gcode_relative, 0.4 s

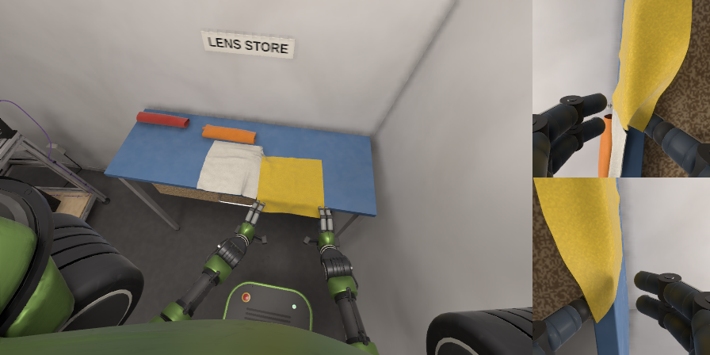R 464 -146 850, 99 17 -3, 3 0 100, 23, tips 0 -21 145, 12 19 146, -12 20 146. L 445 96 849, 96 -26 -4, -3 1 -100, 25, tips 0 22 145, 12 -21 147, -12 -21 147. Base. Camera 97 11 1670, 51 9 -86, 17 -99 0

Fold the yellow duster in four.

T1 G91 G1 X-0.7 Y-0.1 Z-3.3 A0.0 B0.0 C0.0 S11.5
T1 M100 (thumb) 0.0 7.1 -2.5
T1 M100 (index) 0.0 -5.3 -1.5
T1 M100 (middle) 0.0 -4.8 -2.0
T2 G91 G1 X0.2 Y0.0 Z-3.4 A0.0 B0.0 C0.0 S12.0
T2 M100 (thumb) 0.0 -7.4 -2.5
T2 M100 (index) 0.0 5.2 -1.5
T2 M100 (middle) 0.0 6.3 -1.4
